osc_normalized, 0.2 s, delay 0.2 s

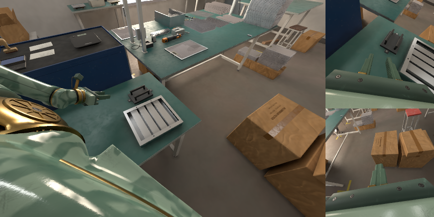R 526 -338 229, 81 -13 -58, -16 -99 0, 0. L 333 558 118, 79 2 -61, 2 -100 1, 35. Base. Head 35 52. Camera 144 43 574, 50 35 -79, 57 -82 0

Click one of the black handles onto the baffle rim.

[0.000, 0.000, 0.000, 0.000, 0.000, 0.000, 1.00, 0.000, 0.000, 0.000, 0.000, 0.000, 0.000, 0.35, -0.006, 0.070, -0.135, 0.000, 0.000]
